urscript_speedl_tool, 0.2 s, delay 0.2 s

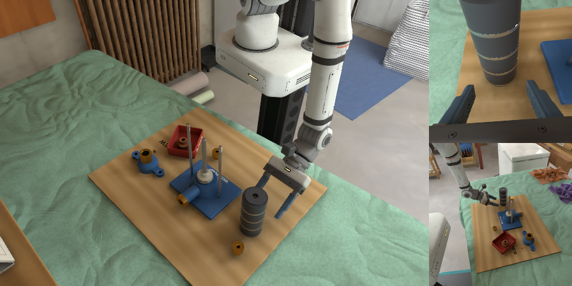R 135 696 463, -57 58 -59, -72 0 70, 71. Camera 1538, 0 71 70, 100 0 0

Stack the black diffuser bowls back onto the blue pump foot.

speedl(in_tool([0.035, -0.003, 0.096, 0.00, 0.00, 0.00]), a=5)
rq_move(91)
